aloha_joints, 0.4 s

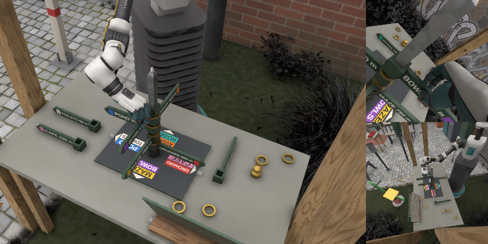R joints 56 29 65 56 -90 -55, 639 -379 277, 20 4 -98, 64 75 16, 10, tips 18 41 123, 22 67 124, 4 64 129, -10 40 66, -21 39 59. Torso joints 344. Base. Camera 1457 -612 1187, -61 30 -73, 40 91 4
[0.973, 0.507, 1.136, 0.980, -1.563, -0.960, 0.10, 0.018, 0.041, 0.123, 0.022, 0.067, 0.124, 0.004, 0.064, 0.129, -0.010, 0.040, 0.066, -0.021, 0.039, 0.059, 0.344, 0.000, 0.000, 0.000]

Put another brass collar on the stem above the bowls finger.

[1.054, 0.527, 1.161, 0.965, -1.656, -0.878, 0.48, 0.015, 0.018, 0.124, 0.024, 0.080, 0.126, 0.006, 0.076, 0.126, -0.010, 0.041, 0.066, -0.021, 0.039, 0.060, 0.344, 0.000, 0.000, 0.000]
